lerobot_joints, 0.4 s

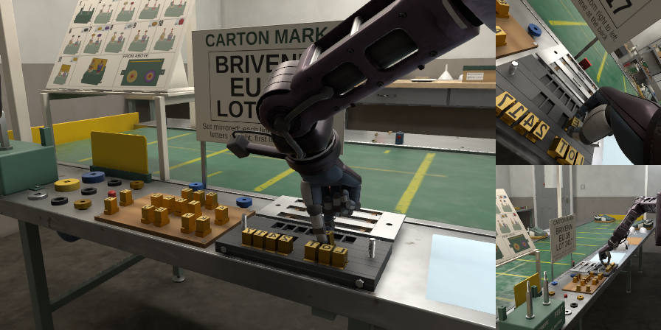R joints 93 58 -130 128 -153 65 -87, 418 -222 27, -6 -13 -99, 100 -3 -5, 6, tips 12 25 104, 13 49 105, 5 38 55, -8 35 49, -18 34 45. Torso joints 618. Base. Camera -54 -371 242, 84 48 -24, 49 -87 -1
{"j1.pos": 93.0, "j2.pos": 58.5, "j3.pos": -130.1, "j4.pos": 128.2, "j5.pos": -152.9, "j6.pos": 65.3, "j7.pos": -87.0, "grip.pos": 8, "thumb_x.pos": 12.5, "thumb_y.pos": 24.9, "thumb_z.pos": 104.4, "index_x.pos": 13.2, "index_y.pos": 49.3, "index_z.pos": 105.4, "middle_x.pos": 5.2, "middle_y.pos": 37.7, "middle_z.pos": 55.1, "ring_x.pos": -8.2, "ring_y.pos": 35.3, "ring_z.pos": 49.0, "little_x.pos": -18.0, "little_y.pos": 34.0, "little_z.pos": 44.6, "t1.pos": 617.5, "forward.pos": 0.0, "left.pos": 0.0, "turn_left.pos": 0.0}

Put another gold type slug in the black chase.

{"j1.pos": 86.3, "j2.pos": 65.1, "j3.pos": -123.8, "j4.pos": 128.3, "j5.pos": -158.4, "j6.pos": 59.5, "j7.pos": -87.7, "grip.pos": 0, "thumb_x.pos": 14.5, "thumb_y.pos": 32.9, "thumb_z.pos": 102.4, "index_x.pos": 14.2, "index_y.pos": 43.3, "index_z.pos": 103.3, "middle_x.pos": 5.1, "middle_y.pos": 37.7, "middle_z.pos": 55.0, "ring_x.pos": -8.3, "ring_y.pos": 34.5, "ring_z.pos": 49.7, "little_x.pos": -17.8, "little_y.pos": 34.1, "little_z.pos": 44.6, "t1.pos": 618.9, "forward.pos": 0.0, "left.pos": 0.0, "turn_left.pos": 0.0}
